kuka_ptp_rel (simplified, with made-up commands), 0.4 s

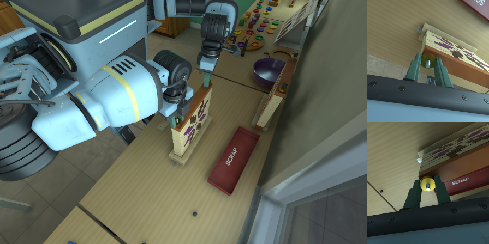R joints 117 32 -100 111 102 -84 89, 404 -111 281, 0 1 -100, 20 98 1, 27. L joints 100 34 -79 112 92 -99 -90, 404 121 281, 0 0 -100, 20 -98 0, 27. Torso joints 500. Base. Camera 600 -377 733, -31 49 -81, 86 51 -2

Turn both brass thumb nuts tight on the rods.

R: PTP_REL {A1 1.94, A2 -0.55, A3 -2.61, A4 -0.31, A5 1.21, A6 2.09, A7 45.08}
R: GRIP(0.0)
L: PTP_REL {A1 -0.40, A2 -0.15, A3 0.23, A4 -0.25, A5 -0.28, A6 -0.17, A7 -25.16}
L: GRIP(0.0)
